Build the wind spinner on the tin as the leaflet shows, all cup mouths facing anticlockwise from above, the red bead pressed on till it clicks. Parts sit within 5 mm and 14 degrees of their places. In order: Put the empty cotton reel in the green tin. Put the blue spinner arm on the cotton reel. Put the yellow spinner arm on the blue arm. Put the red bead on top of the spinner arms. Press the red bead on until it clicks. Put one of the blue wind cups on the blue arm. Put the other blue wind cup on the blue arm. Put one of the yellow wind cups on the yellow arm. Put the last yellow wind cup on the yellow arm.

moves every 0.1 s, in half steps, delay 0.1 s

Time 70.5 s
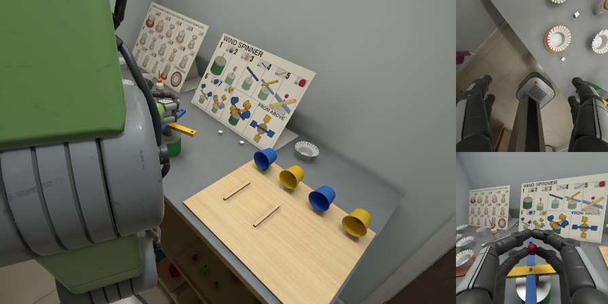C539 R469595416540518590591507459000t518492644i518506643m482513646r482487646e473572289 L393582444500600499600500507126t518574647i518426647m482426647r482574647e390543371

R489518494513496484500t500498501i500504501m500495498r500505498
R494524497508498487500t500505498i500493497m500488495r500513495
R498520498505498493500t500510496i500486494m500482492r500519492
R498510498m500482492
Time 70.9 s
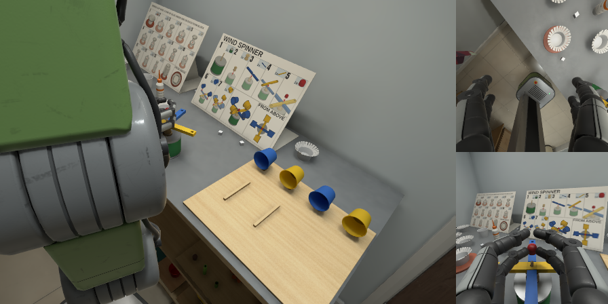C539 R467599416539506592592501461000t518492644i518508643m482513646r482487646e473574290 L393582444500600499600500507126t518574647i518426647m482426647r482574647e390543371

Rt500503499i500495498m500485494r500514494
Rt500496502i500505502m500495498r500504499
Rt500494502i500508503m500497499r500502500
Rt500496501i500506502
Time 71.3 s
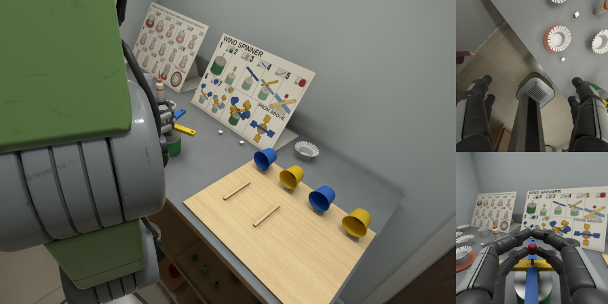C539 R467599416538505592592501461000t518491644i518508643m482514646r482487646e473574291 L393582444500600499600500507126t518574647i518426647m482426647r482574647e390543371

Rt500501499i500499499m500492497r500508497
Rt500507497i500490496m500486494r500515493
Rt500509496i500487494m500482492r500518491
Rt500507497
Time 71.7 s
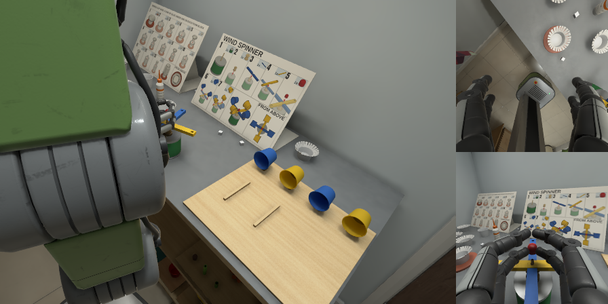C539 R467599416538505592592501461000t518493643i518506642m482513646r482488646e473574290 L393582444500600499600500507126t518574647i518426647m482426647r482574647e390543371

Rt500503499i500495498m500485494r500514494
Rt500498502i500504502m500501501r500499502
Rt500496502i500506503m500503502r500497502
Rt500494503i500508504m500506503r500493503
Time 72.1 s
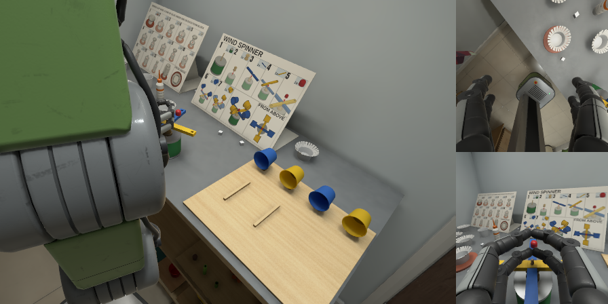C539 R467599416538505592592501461000t518492644i518507643m482507644r482493644e473574290 L393582444500600499600500507126t518574647i518426647m482426647r482574647e390543371

R500498498500502500500t500493502i500507503m500508502r500491502
R500496500497504506500t500489501i500511502m500512502r500487502
R500494502492508511500t500489500i500511500m500512500r500488501
R501492504489514518500m500509500
